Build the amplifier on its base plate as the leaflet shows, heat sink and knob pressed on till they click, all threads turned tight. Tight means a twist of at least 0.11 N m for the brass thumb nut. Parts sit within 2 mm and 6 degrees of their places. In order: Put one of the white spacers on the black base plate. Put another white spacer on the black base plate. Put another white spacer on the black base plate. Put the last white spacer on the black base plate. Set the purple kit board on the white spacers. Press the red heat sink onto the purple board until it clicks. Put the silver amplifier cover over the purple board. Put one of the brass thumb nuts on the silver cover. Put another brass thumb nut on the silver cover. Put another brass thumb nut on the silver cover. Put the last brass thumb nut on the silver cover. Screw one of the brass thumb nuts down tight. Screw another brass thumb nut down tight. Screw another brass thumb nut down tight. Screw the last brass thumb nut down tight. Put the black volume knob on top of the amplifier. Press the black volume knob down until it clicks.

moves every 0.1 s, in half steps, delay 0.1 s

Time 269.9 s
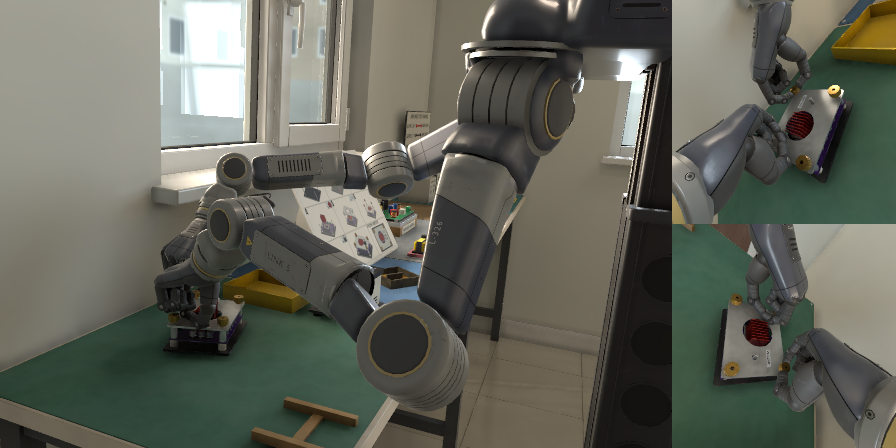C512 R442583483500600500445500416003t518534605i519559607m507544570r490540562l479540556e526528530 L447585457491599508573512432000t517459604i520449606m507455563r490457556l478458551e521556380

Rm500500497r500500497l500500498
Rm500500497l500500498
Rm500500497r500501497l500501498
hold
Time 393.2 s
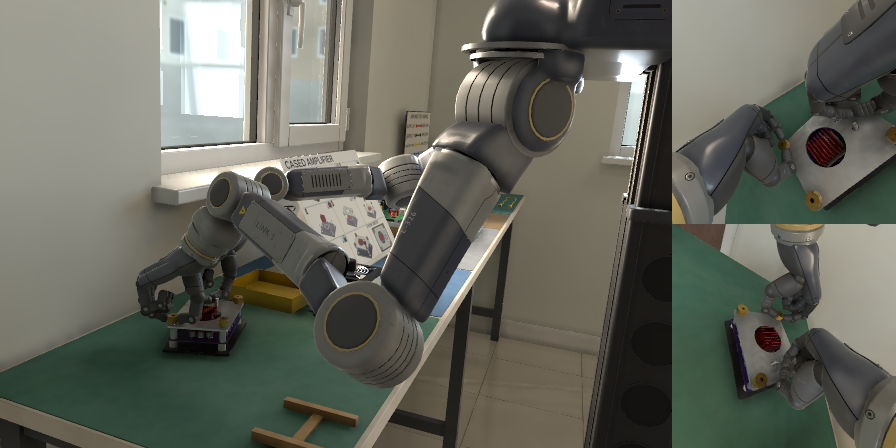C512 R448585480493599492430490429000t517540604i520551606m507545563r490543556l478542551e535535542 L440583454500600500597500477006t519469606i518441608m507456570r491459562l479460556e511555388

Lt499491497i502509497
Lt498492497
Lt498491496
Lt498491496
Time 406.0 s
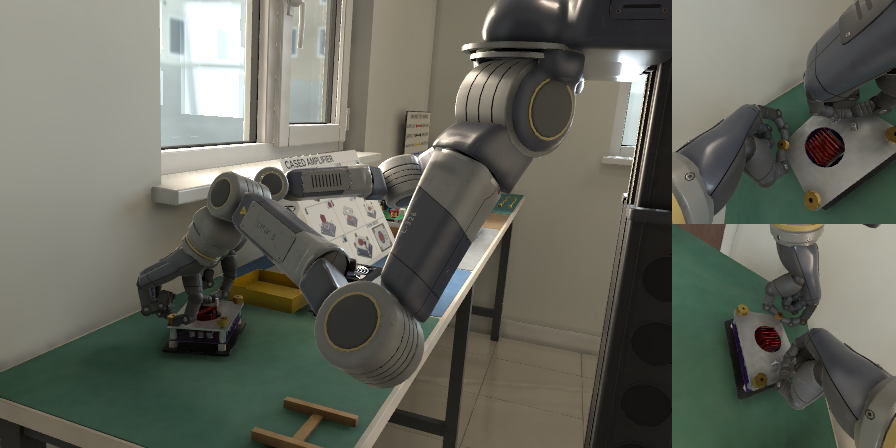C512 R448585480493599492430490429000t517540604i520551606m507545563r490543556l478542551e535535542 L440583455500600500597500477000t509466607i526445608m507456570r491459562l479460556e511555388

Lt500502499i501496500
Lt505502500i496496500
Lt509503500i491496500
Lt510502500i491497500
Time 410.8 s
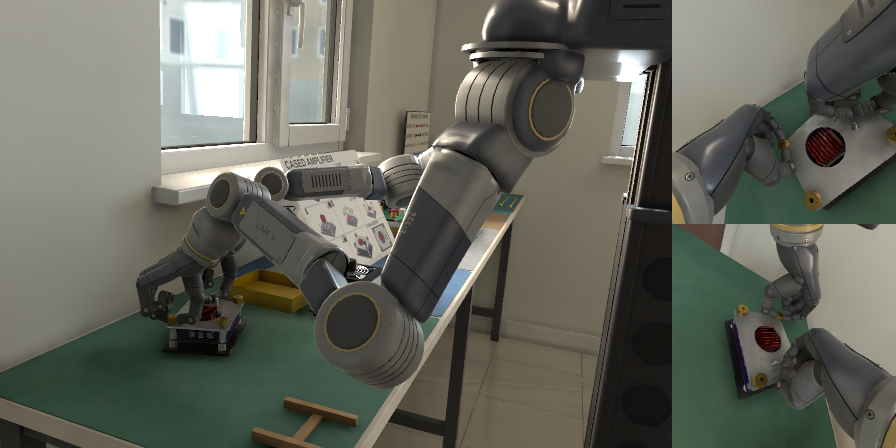C512 R448585480493599492430490429000t517540604i520551606m507545563r490543556l478542551e535535542 L440583454500600500597500477004t519468607i519443608m507456570r491459562l479460556e511555388

Lt498491497
Lt498491496i502508496
Lt498491496
Lt498490496i503509496
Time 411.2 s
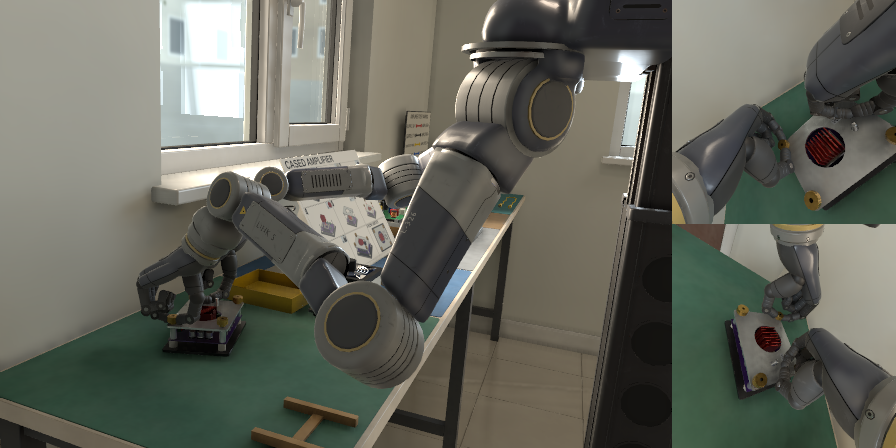C512 R448585480493599492430490429000t517540604i520551606m507545563r490543556l478542551e535535542 L440583455500600500597500477003t516467607i520443609m507456570r491459562l479460556e511555388

Lt499490496
Lt499489496i500509496
hold
Lt498498500i502501500
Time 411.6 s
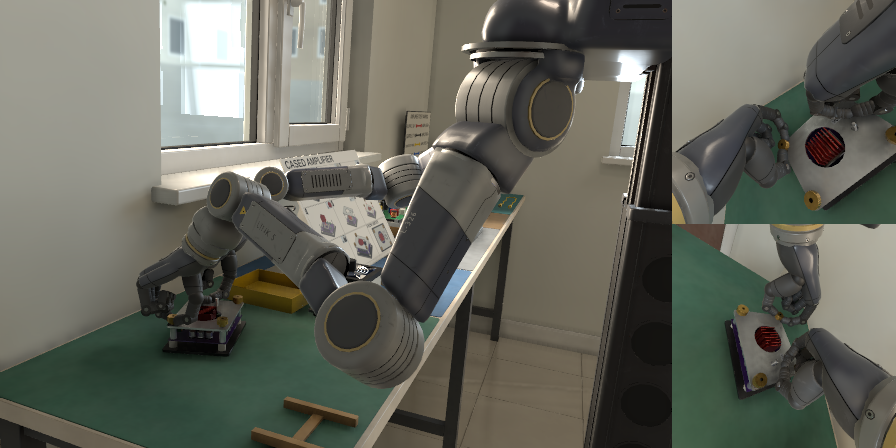C512 R448585480493599492430490429000t517540604i520551606m507545563r490543556l478542551e535535542 L440583455500600500597500477000t511466607i524445609m507456570r491459562l479460556e511555388

Lt497500500i503499500
Lt497501500i504497500
Lt499502499i502497499
Lt504503499i497495500
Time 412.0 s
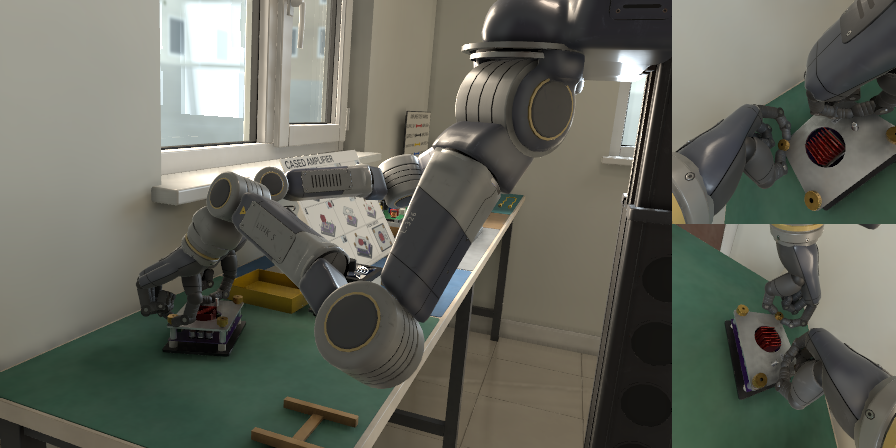C512 R448585480493599492430490429000t517540604i520551606m507545563r490543556l478542551e535535542 L440583454500600500597500477002t507466607i528443609m507456570r491459562l479460556e511555388

Lt509503499i492495500
Lt510502500i490497500
Lt508500500i494500500
Lt504496499i498505499
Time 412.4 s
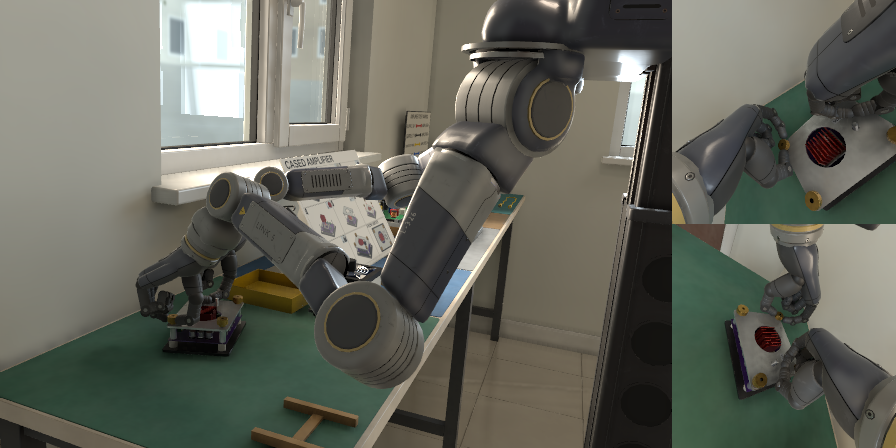C512 R448585480493599492430490429000t517540604i520551606m507545563r490543556l478542551e535535542 L440583454500600500597500477008t515470606i521438609m507456570r491459562l479460556e511555388

Lt501493498i501509498
Lt500490497i501510497
Lt498491498
Lt498492497i501508496
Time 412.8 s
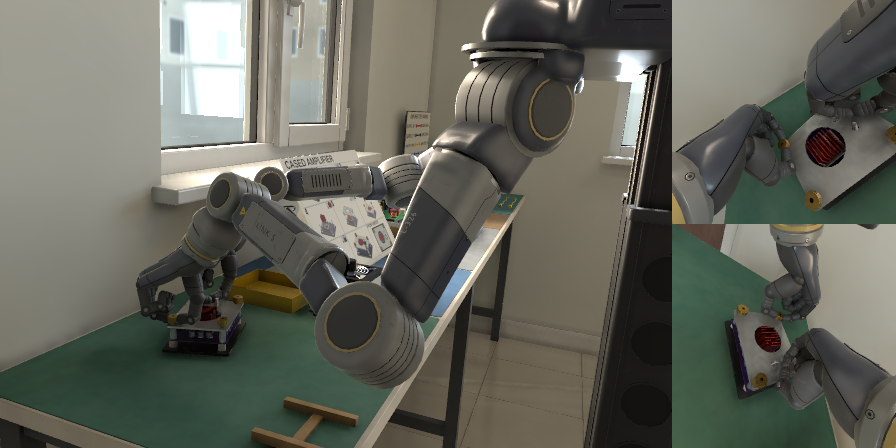C512 R448585480493599492430490429000t517540604i520551606m507545563r490543556l478542551e535535542 L440583455500600500597500477004t518468607i518443609m507456570r491459562l479460556e511555388

Lt498491496i502508496
hold
Lt499491496i503509496
Lt499490496i503509496
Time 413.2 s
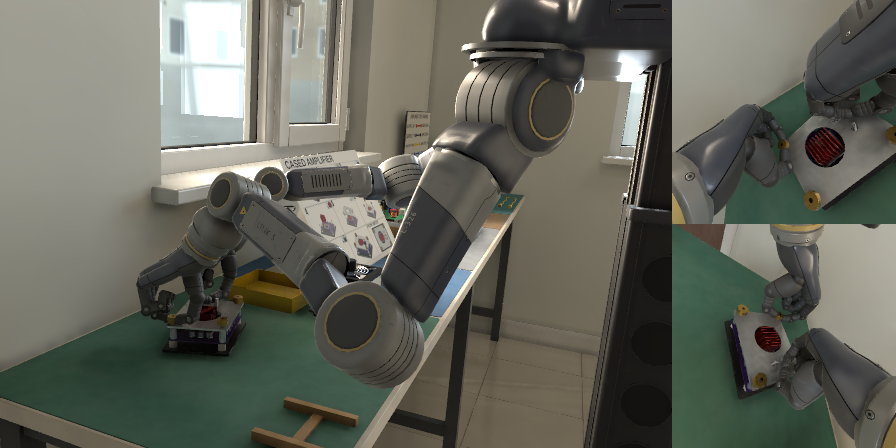C512 R448585480493599492430490429000t517540604i520551606m507545563r490543556l478542551e535535542 L440583455500600500597500477003t515467607i519443609m507456570r491459562l479460556e511555388

Lt499490496
Lt500489497i500509496
hold
Lt497499500i502500500
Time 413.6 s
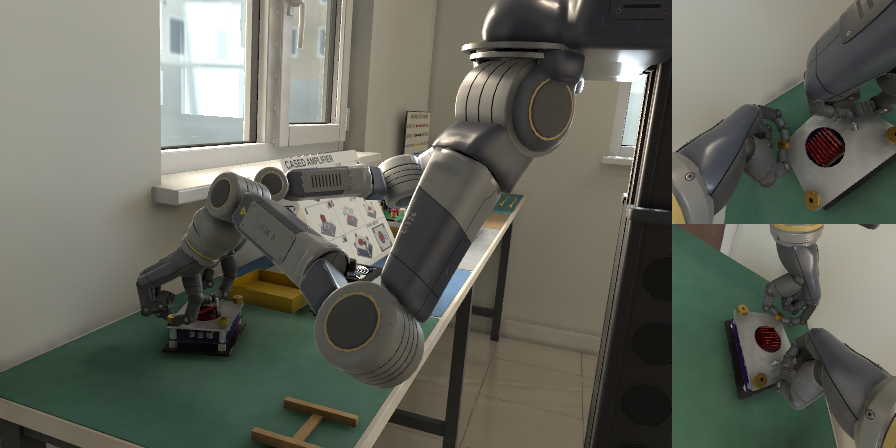C512 R448585480493599492430490429000t517540604i520551606m507545563r490543556l478542551e535535542 L440583455500600500597500477000t510465607i525445609m507456570r491459562l479460556e511555388

Lt497502499i503497500
Li502496500
Lt502502500i499495500
Lt507503500i494495500
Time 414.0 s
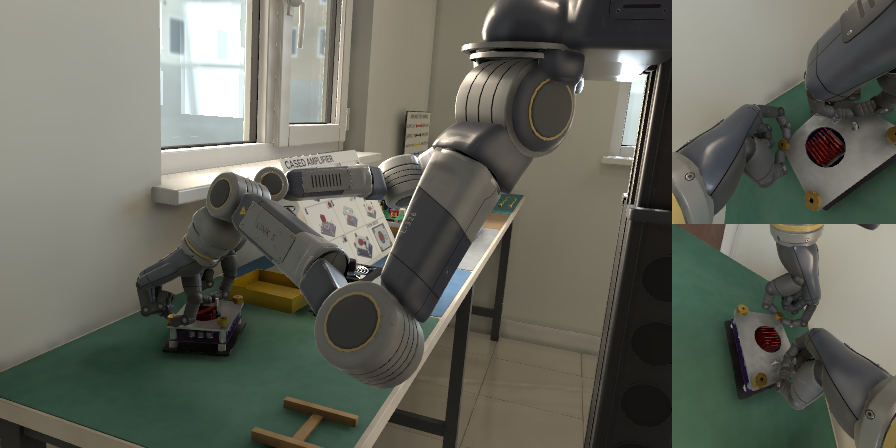C512 R448585480493599492430490429000t517540604i520551606m507545563r490543556l478542551e535535542 L440583454500600500597500477003t507467606i528442609m507456570r491459562l479460556e511555388

Lt510503500i491496500
Lt509501500i492499500
Lt505498499i496503499
Lt502494498i500508498
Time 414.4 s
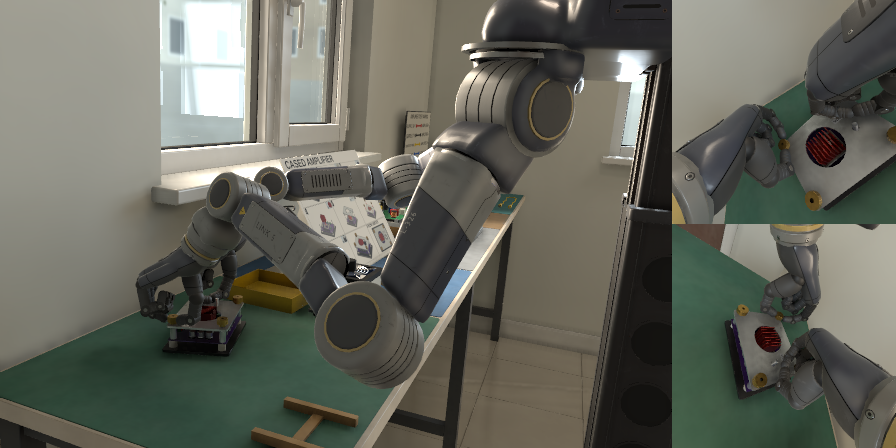C512 R448585480493599492430490429000t517540604i520551606m507545563r490543556l478542551e535535542 L440583454500600500597500477008t518470607i518438609m507456570r491459562l479460556e511555388

Lt501491497i502510497
Lt499491497i501509497
hold
Lt498492497i501508497
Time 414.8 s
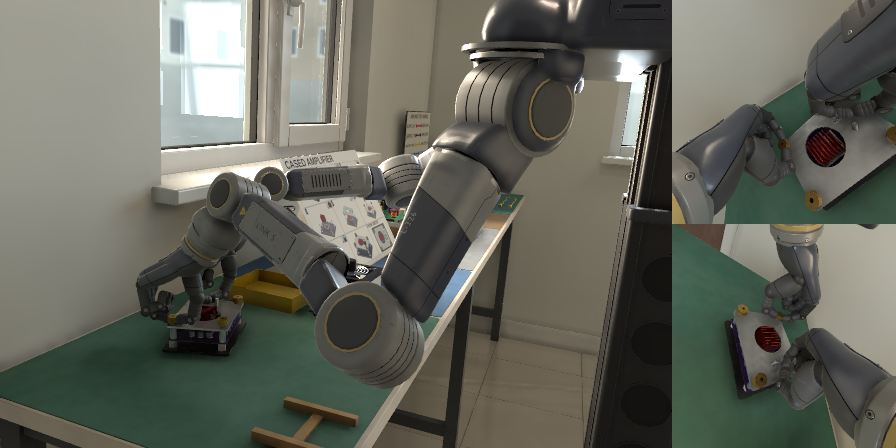C512 R448585480493599492430490429000t517540604i520551606m507545563r490543556l478542551e535535542 L440583455500600500597500477004t517468607i518443608m507456570r491459562l479460556e511555388

Lt498491496i502508496
Li503508496
Lt498490496i503509496
Li502509496
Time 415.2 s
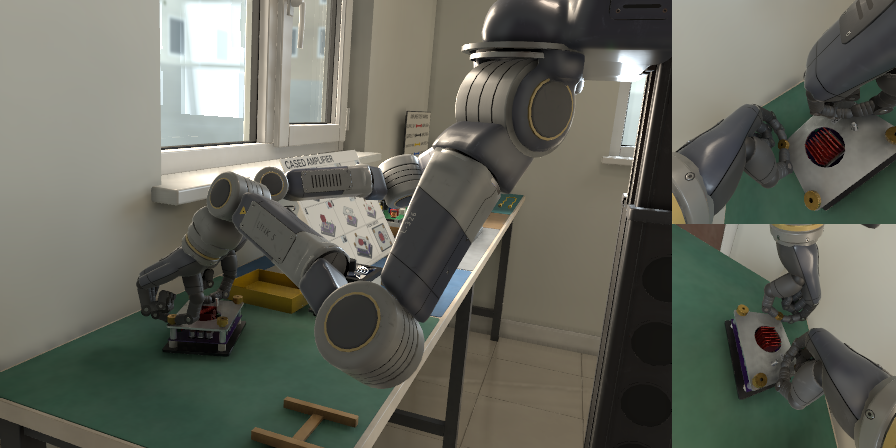C512 R448585480493599492430490429000t517540604i520551606m507545563r490543556l478542551e535535542 L440583455500600500597500477002t514467607i522443609m507456570r491459562l479460556e511555388

Lt499489496
Li499508496
Lt498498500i502501500
Lt497501500i503498500
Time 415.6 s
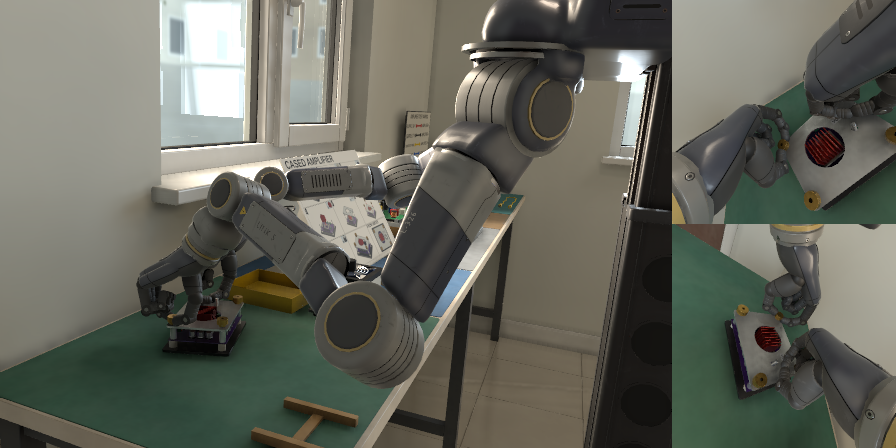C512 R448585480493599492430490429000t517540604i520551606m507545563r490543556l478542551e535535542 L440583455500600500597500477000t509465607i525445609m507456570r491459562l479460556e511555388

Lt497502500i503497500
Lt500502500i501496500
Lt505503500i496495500
Lt510503500i492496500
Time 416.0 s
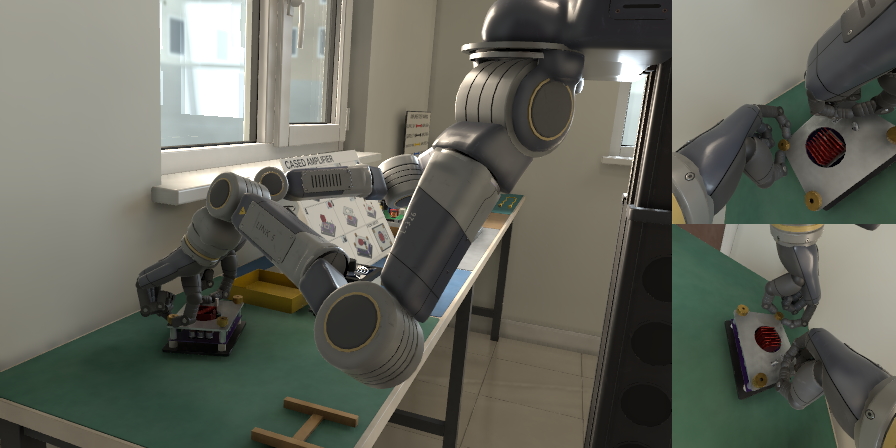C512 R448585480493599492430490429000t517540604i520551606m507545563r490543556l478542551e535535542 L440583454500600500597500477005t509468607i527440609m507456570r491459562l479460556e511555388

Lt510502500i491497500
Lt507499499i495501499
Lt503495498i499506498
Lt501492497i501510497
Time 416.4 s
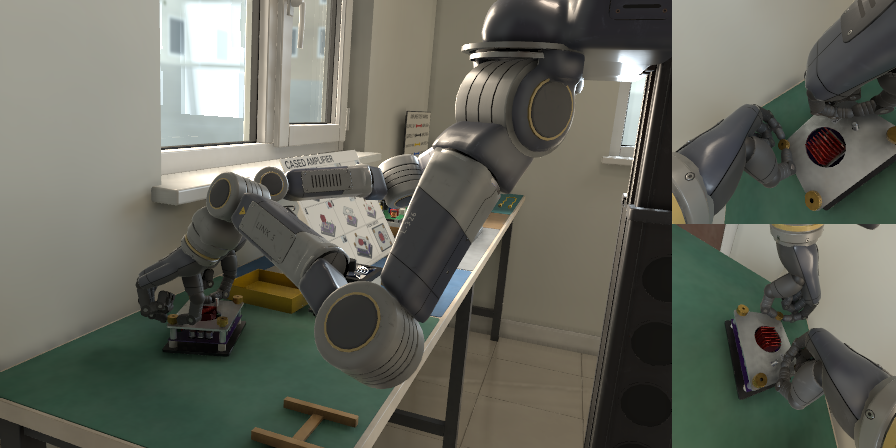C512 R448585480493599492430490429000t517540604i520551606m507545563r490543556l478542551e535535542 L440583454500600500597500477006t518469607i518440608m507456570r491459562l479460556e511555388

Lt500491497i501510497
Lt499492497
Lt498492497
Lt498491497i502508497
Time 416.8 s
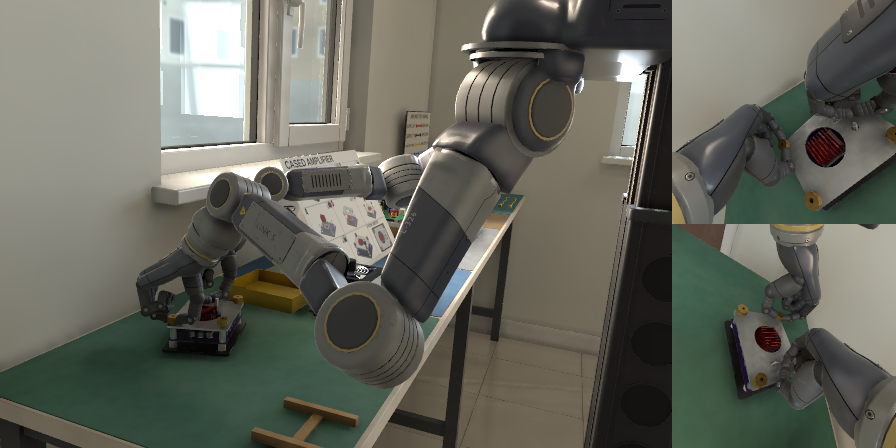C512 R448585480493599492430490429000t517540604i520551606m507545563r490543556l478542551e535535542 L440583455500600500597500477004t517468607i518443608m507456570r491459562l479460556e511555388

Lt498491496
Lt498490496i503508496
Li503509496
Lt499489496
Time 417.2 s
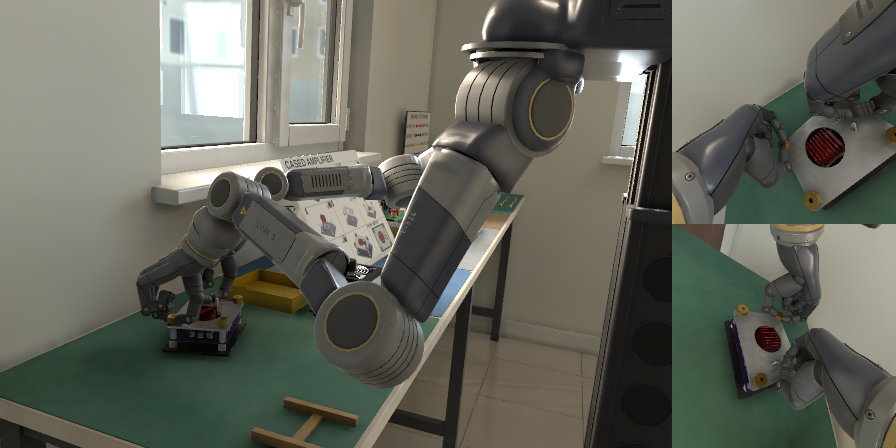C512 R448585480493599492430490429000t517540604i520551606m507545563r490543556l478542551e535535542 L440583455500600500597500477002t513467607i523444608m507456570r491459562l479460556e511555388

hold
Li498508496
Lt498500500i502499500
Lt497502500i503496501
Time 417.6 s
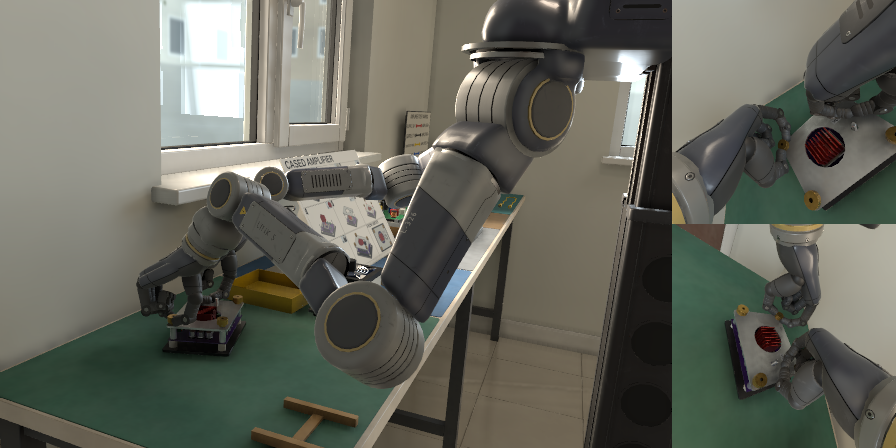C512 R448585480493599492430490429000t517540604i520551606m507545563r490543556l478542551e535535542 L440583455500600500597500477000t509465607i527446608m507456570r491459562l479460556e511555388

hold
Lt503502499i498495500
Lt508503500i493495500
Lt510503500i490496500
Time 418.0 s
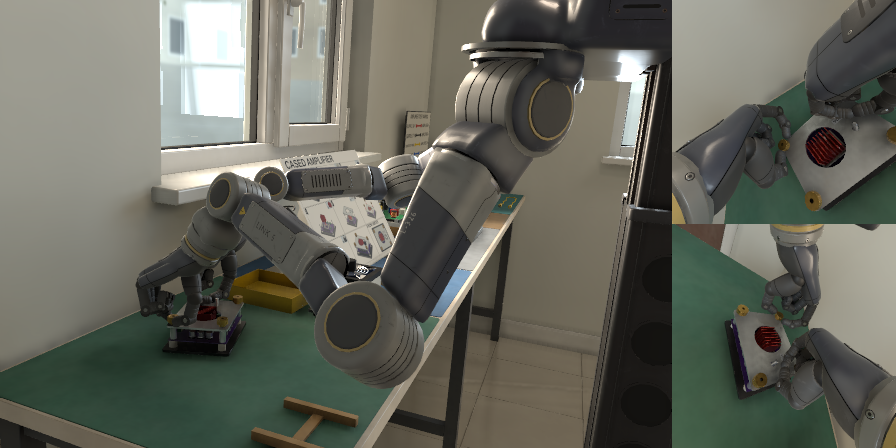C512 R448585480493599492430490429000t517540604i520551606m507545563r490543556l478542551e535535542 L440583454500600500597500477006t511468607i525439609m507456570r491459562l479460556e511555388

Lt509501500i493499500
Lt505497499i497504499
Lt501493498i500509498
Lt500490497i501511497
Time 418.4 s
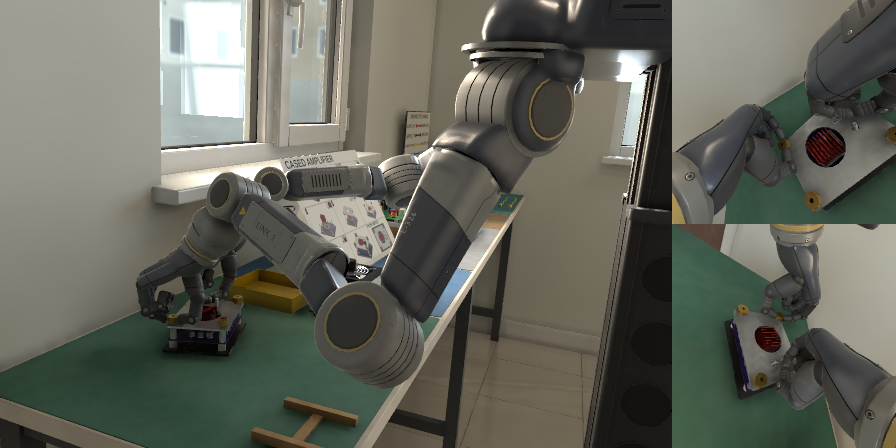C512 R448585480493599492430490429000t517540604i520551606m507545563r490543556l478542551e535535542 L440583454500600500597500477005t519468607i518442608m507456570r491459562l479460556e511555388

Lt498491497
Li502508496
hold
Lt498491496
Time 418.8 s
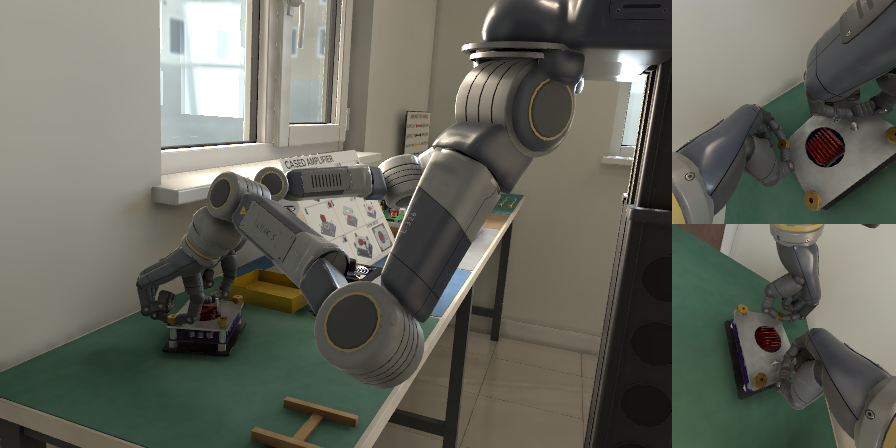C512 R448585480493599492430490429000t517540604i520551606m507545563r490543556l478542551e535535542 L440583455500600500597500477003t517467607i519443609m507456570r491459562l479460556e511555388

Li502508496
Lt498490496i502509496
Lt499490496i502509496
Lt500489496i501509496
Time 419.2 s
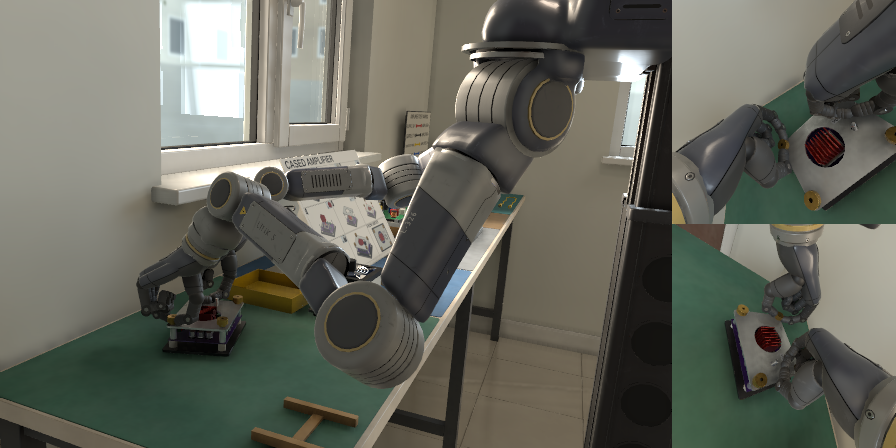C512 R448585480493599492430490429000t517540604i520551606m507545563r490543556l478542551e535535542 L440583455500600500597500477002t513467607i522444609m507456570r491459562l479460556e511555388

Lt501489496
Lt497498500i502500500
Lt496501500i503497500
hold
